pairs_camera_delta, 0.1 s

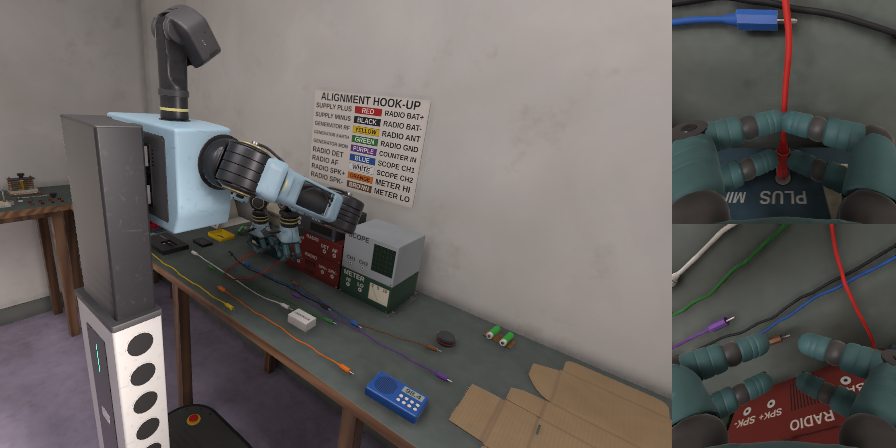R -169 129 1234, -10 94 32, -44 -33 84, 19, tips 19 -18 109, 19 18 109, -19 17 109, -19 -18 109. L -297 116 1425, -7 93 36, -77 -28 58, 0, tips 19 4 107, 19 -6 108, -19 -11 108, -19 10 107. Base. Camera 1403, 10 -94 -32

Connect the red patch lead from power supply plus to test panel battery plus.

R: position x=+0 y=+0 z=+0 rotation rx=+0.0 ry=+0.0 rz=+0.0 grip=+1 thumb thumb_x=+0 thumb_y=+0 thumb_z=+0 index index_x=+0 index_y=+0 index_z=+0 middle middle_x=+0 middle_y=+0 middle_z=+0 ring ring_x=+0 ring_y=+0 ring_z=+0 | L: position x=+8 y=-3 z=+9 rotation rx=+0.1 ry=+0.0 rz=-0.1 thumb thumb_x=+0 thumb_y=-9 thumb_z=-7 index index_x=+0 index_y=+15 index_z=-13 middle middle_x=+0 middle_y=+16 middle_z=-13 ring ring_x=+0 ring_y=-15 ring_z=-12 | base forward=+0 left=+0 turn_left=+0.0
